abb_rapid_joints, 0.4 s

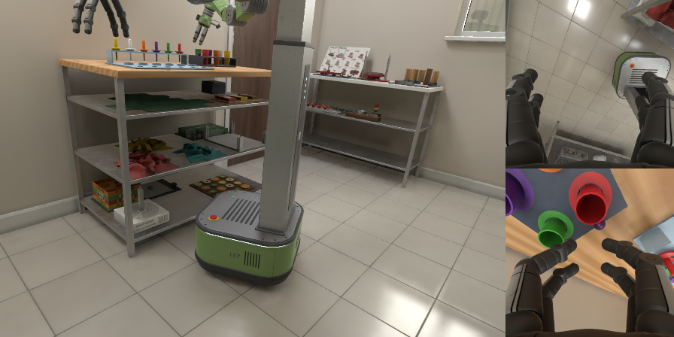R joints 43 26 34 57 147 137 -19, 547 -525 995, 32 12 -94, -36 93 0, 31, tips 18 -23 147, 18 23 147, -18 23 147, -18 -23 147. L joints 51 -22 89 48 113 156 153, 333 504 987, 0 0 -100, 0 -100 0, 126, tips 18 74 147, 18 -74 147, -18 -74 147, -18 74 147. Torso joints 741. Base. Camera -342 1299 962, 25 -91 -34, -95 -29 7
T_ROB_R: MoveAbsJ [43.0,25.9,34.5,57.1,147.3,136.7,-18.5], vmax, fine, tool0;
T_ROB_R: g_MoveTo 30.7;
T_ROB_R: Set_thumb [18.3,-23.5,146.8];
T_ROB_R: Set_index [18.4,23.2,146.6];
T_ROB_R: Set_middle [-18.4,23.1,146.6];
T_ROB_R: Set_ring [-18.4,-23.5,146.7];
T_ROB_L: MoveAbsJ [50.7,-22.1,89.5,48.2,113.3,155.7,152.6], vmax, fine, tool0;
T_ROB_L: g_MoveTo 126.1;
T_ROB_L: Set_thumb [18.4,74.0,146.6];
T_ROB_L: Set_index [18.4,-74.1,146.5];
T_ROB_L: Set_middle [-18.4,-74.1,146.5];
T_ROB_L: Set_ring [-18.4,74.1,146.5];
Set_torso [740.5];
Set_base [0.0,0.0,0.0];

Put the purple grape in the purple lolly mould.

T_ROB_R: MoveAbsJ [41.9,24.0,33.2,57.0,149.6,134.6,-23.6], vmax, fine, tool0;
T_ROB_R: g_MoveTo 30.6;
T_ROB_R: Set_thumb [18.3,-23.6,146.8];
T_ROB_R: Set_index [18.4,23.6,146.6];
T_ROB_R: Set_middle [-18.4,23.2,146.6];
T_ROB_R: Set_ring [-18.4,-23.1,146.7];
Set_base [-0.2,0.0,0.0];
